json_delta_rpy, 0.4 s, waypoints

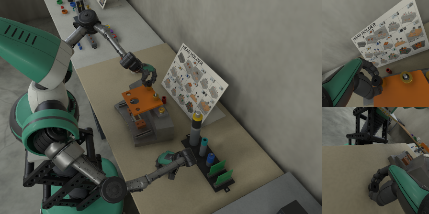R 464 -275 19, -1 1 -100, -64 77 1, 25, tips 15 27 124, 25 66 125, 6 68 125, -10 43 56, -22 42 51. L 500 130 225, 1 -1 -100, -87 -49 -1, 30, tips 15 -23 124, 23 -68 126, 6 -69 126, -10 -40 66, -22 -39 59. Base. Camera 276 -881 1168, 18 65 -74, 96 -28 -1

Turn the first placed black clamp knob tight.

{"right": {"position": {"x": -0.4, "y": 0.6, "z": -0.2}, "rotation": {"roll": -0.1, "pitch": 0.0, "yaw": 0.0}, "grip": 0.10, "thumb": {"thumb_x": 2.5, "thumb_y": 31.1, "thumb_z": -12.0}, "index": {"index_x": -3.0, "index_y": -16.0, "index_z": -5.0}, "middle": {"middle_x": -1.1, "middle_y": -16.4, "middle_z": -7.1}, "ring": {"ring_x": -0.2, "ring_y": 0.3, "ring_z": -0.4}, "little": {"little_x": 0.4, "little_y": 0.0, "little_z": 0.1}}, "left": {"position": {"x": -1.6, "y": 1.6, "z": -1.1}, "rotation": {"roll": 0.9, "pitch": 0.7, "yaw": -48.8}, "grip": 0.11, "thumb": {"thumb_x": 1.9, "thumb_y": -26.5, "thumb_z": -7.3}, "index": {"index_x": -1.0, "index_y": 10.7, "index_z": -3.6}, "middle": {"middle_x": 0.0, "middle_y": 14.6, "middle_z": -5.3}, "ring": {"ring_x": 0.0, "ring_y": 0.0, "ring_z": -4.1}, "little": {"little_x": 1.0, "little_y": 0.0, "little_z": -3.0}}, "base": {"forward": 0.0, "left": 0.1, "turn_left": 0.0}}
